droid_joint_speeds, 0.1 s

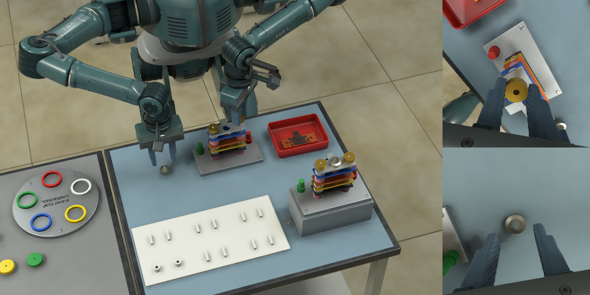R joints 110 44 -112 108 -78 79 -122, 441 -186 59, 1 0 -100, 2 -100 0, 39. L joints 121 15 -109 91 120 -80 115, 436 18 144, -1 0 -100, 73 -69 0, 24. Torso joints 270. Base. Camera 1688 -330 1454, -66 16 -74, 27 96 -3

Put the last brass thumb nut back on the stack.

[0.00, 0.00, 0.00, 0.00, 0.00, 0.00, 0.00, 0.64, -0.03, -0.01, -0.01, 0.01, -0.03, 0.03, 0.02, 0.81, 0.000, 0.000, 0.000, 0.00]
